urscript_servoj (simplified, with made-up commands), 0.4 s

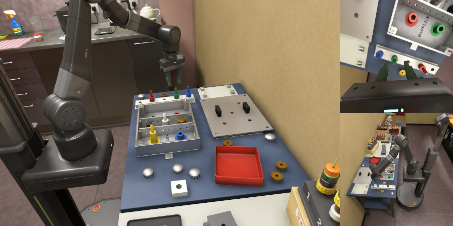R joints -41 36 84 0 60 -73, 481 276 114, 0 -1 -100, -91 -41 1, 42. Torso joints 501. Base. Camera 438 -750 608, 0 84 -54, 99 -7 -10
servoj([-0.7109, 0.6263, 1.4672, -0.0046, 1.0536, -1.2749])
rq_move(157)
set_torso([0.501])
set_base([0.000, 0.000, 0.0000])

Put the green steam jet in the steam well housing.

servoj([-0.7232, 0.6554, 1.4507, -0.0007, 1.0306, -1.2781])
